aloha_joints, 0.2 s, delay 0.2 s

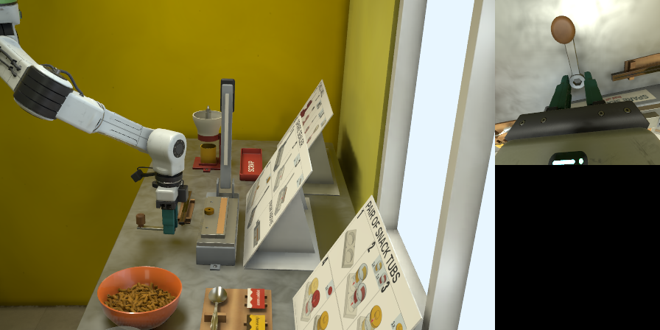R joints 96 87 -125 111 72 -59 64, 616 -368 44, 1 0 -100, 68 73 0, 28. Torso joints 466. Base. Camera -92 -1597 790, 57 73 -38, 79 -61 2
[1.679, 1.521, -2.181, 1.939, 1.265, -1.025, 1.114, 0.30, 0.466, 0.000, 0.000, 0.000]

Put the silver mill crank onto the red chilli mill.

[1.687, 1.670, -2.064, 2.141, 1.377, -1.098, 1.114, 0.17, 0.471, 0.000, 0.000, 0.000]
